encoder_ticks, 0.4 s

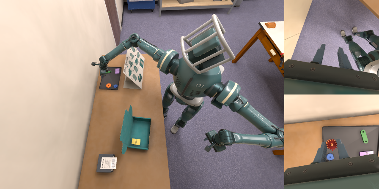R joints 61 97 -79 79 -93 55 27, 351 -706 165, 25 -25 -94, -67 -74 2, 29. L joints 75 83 -66 136 -85 97 23, 302 309 256, 0 0 -100, -50 -87 0, 36. Torso joints 506. Base. Camera 638 69 1135, -34 -32 -88, -64 76 -3
2740,3155,1149,2941,985,2673,2355,29,2897,2990,1296,3594,1078,3154,2310,36,506,0,0,2048

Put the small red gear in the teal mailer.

2815,3199,1175,3145,1045,2777,2085,23,2896,2991,1295,3594,1077,3152,2310,36,507,0,0,2048
